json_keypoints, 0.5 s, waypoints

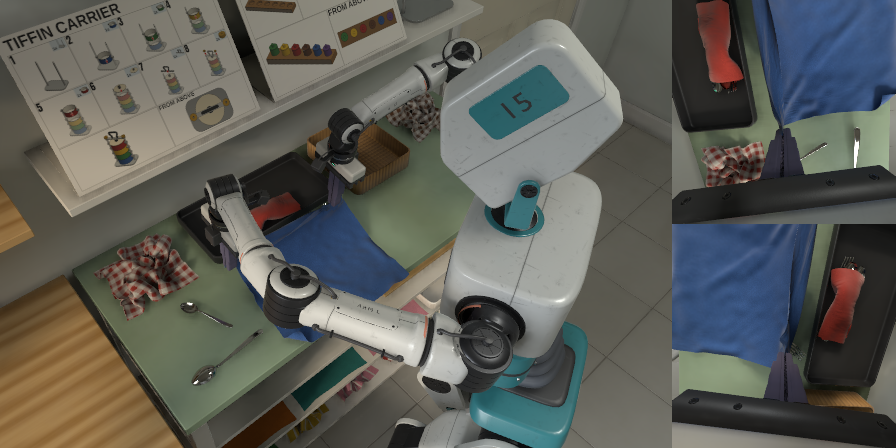R 506 -187 879, 13 -6 -99, 91 -39 14, 2. L 633 103 879, 13 -5 -99, -91 40 -14, 2. Base. Camera 51 764 1942, 29 -61 -74, -90 -43 0
{"right": {"points": [490.0, -180.7, 998.1, 495.6, -183.0, 877.7, 515.4, -191.6, 880.8]}, "left": {"points": [617.1, 109.8, 998.0, 622.9, 107.7, 877.7, 642.7, 99.0, 880.8]}, "base": [0.0, 0.0, 0.000]}

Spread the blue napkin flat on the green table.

{"right": {"points": [470.3, -174.3, 1019.2, 476.6, -177.3, 899.0, 494.8, -185.2, 901.8]}, "left": {"points": [597.9, 116.7, 1019.7, 603.3, 115.0, 899.3, 624.1, 105.9, 902.5]}, "base": [-0.1, 0.1, 0.000]}
